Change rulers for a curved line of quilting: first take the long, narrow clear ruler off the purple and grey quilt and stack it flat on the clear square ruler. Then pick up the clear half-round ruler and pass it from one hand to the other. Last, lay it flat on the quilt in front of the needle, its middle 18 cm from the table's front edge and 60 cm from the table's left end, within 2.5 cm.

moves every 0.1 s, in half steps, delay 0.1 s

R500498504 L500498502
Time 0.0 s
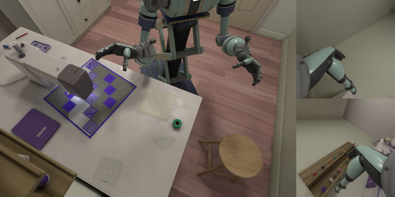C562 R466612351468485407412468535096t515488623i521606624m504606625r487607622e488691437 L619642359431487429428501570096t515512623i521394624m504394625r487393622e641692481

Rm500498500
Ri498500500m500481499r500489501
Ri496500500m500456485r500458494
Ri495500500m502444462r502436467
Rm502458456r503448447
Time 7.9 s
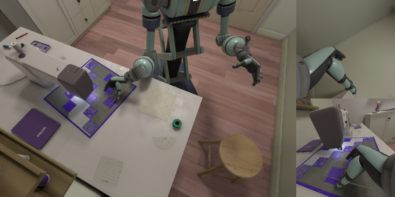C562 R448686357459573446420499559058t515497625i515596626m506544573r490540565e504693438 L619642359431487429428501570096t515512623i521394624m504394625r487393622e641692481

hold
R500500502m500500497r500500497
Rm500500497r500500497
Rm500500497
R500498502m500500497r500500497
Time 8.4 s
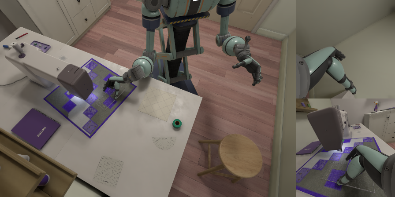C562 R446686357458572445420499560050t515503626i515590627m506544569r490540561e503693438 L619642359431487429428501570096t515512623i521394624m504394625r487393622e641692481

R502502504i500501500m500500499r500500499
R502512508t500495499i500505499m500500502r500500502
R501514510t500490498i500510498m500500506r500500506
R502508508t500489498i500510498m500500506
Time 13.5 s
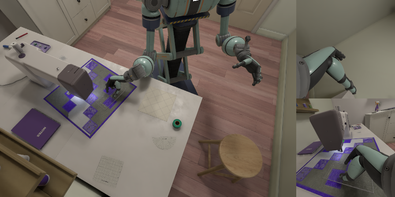C562 R448685357459572444419499559021t515520625i515569626m506544575r490540566e503693438 L619642359431487429428501570096t515512623i521394624m504394625r487393622e641692481

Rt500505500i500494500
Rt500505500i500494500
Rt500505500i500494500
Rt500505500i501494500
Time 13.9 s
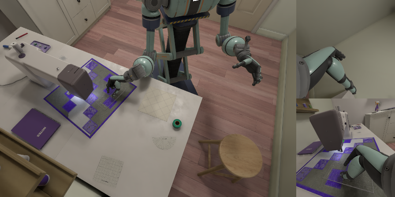C562 R448685357459572444419499559012t515526625i515562626m506544575r490540566e503693438 L619642359431487429428501570096t515512623i521394624m504394625r487393622e641692481

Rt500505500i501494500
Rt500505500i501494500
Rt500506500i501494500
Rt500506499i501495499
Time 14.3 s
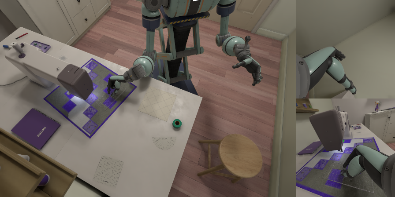C562 R448685357459572444419499559002t515532625i516555626m506544575r490540566e503693438 L619642359431487429428501570096t515512623i521394624m504394625r487393622e641692481

Rt500503500i499500500
R498504502t500498500i499509500
R498510502500502500500t500493500i498513500
R496514504t500490500i499514500
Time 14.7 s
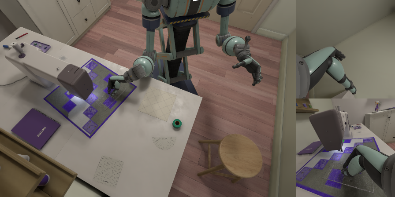C562 R447685357458572444419499559000t515535625i516556626m506544575r490540566e503693438 L619642359431487429428501570096t515512623i521394624m504394625r487393622e641692481

R496514502500502500500t500489500i499513500
R496514502t500488500i500512500
R498512502500502500500t500488500i500511500
R498508504500502500500t500488500i500511500
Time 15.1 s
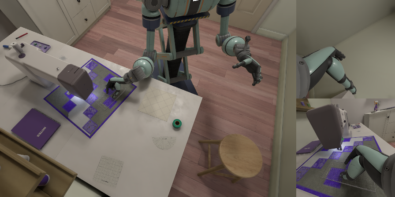C562 R447689357458572445420499560021t515522624i515572626m506544575r490540566e503694439 L619642359431487429428501570096t515512623i521394624m504394625r487393622e641692481

Rt500488500i500511500
Rt500489500i500511500
R500498502t500489500i500511500
Rt500489500i500511500
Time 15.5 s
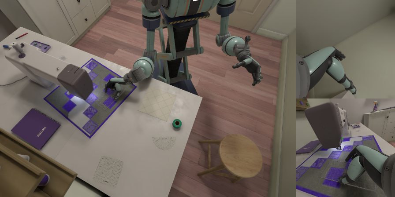C562 R447690357457572445421499561042t515508625i515586626m506544575r490540566e504694440 L619642359431487429428501570096t515512623i521394624m504394625r487393622e641692481

Rt500491500i500508500
hold
hold
R500502502
R500506502
